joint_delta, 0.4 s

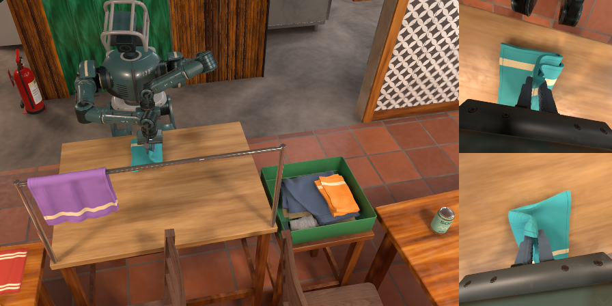R joints 96 2 -88 69 100 -102 -112, 467 29 882, -13 -9 -99, -1 -100 9, 11. L joints 128 22 -113 126 108 -62 95, 326 37 883, 13 -7 -99, 1 100 -7, 13. Torso joints 253. Base. Camera 1934 59 2242, -70 16 -69, 21 98 1

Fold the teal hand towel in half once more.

R495520506521500510501495 L500477502488506491505494
